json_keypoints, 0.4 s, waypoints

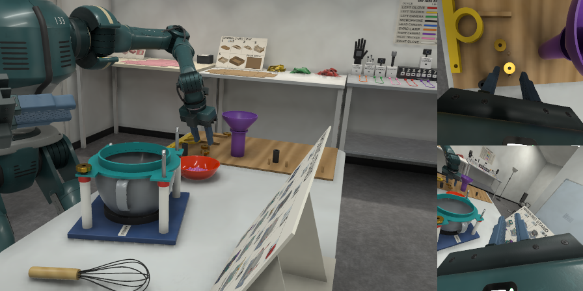R 568 -218 307, 24 97 -1, 69 -16 71, 20. L 279 449 64, -4 37 -93, 100 10 -1, 42. Base. Camera 1096 -540 439, -58 76 -29, 79 62 4
{"right": {"points": [539.4, -334.4, 308.5, 554.7, -214.7, 293.3, 582.1, -221.3, 321.3]}, "left": {"points": [283.9, 404.0, 175.2, 309.9, 452.1, 63.9, 247.8, 446.0, 64.3]}, "base": [0.0, 0.0, 0.000]}

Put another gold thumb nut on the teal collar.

{"right": {"points": [539.3, -334.1, 308.6, 554.7, -214.4, 293.3, 582.1, -220.9, 321.3]}, "left": {"points": [282.6, 416.7, 138.9, 308.4, 463.8, 27.1, 246.3, 457.7, 27.6]}}
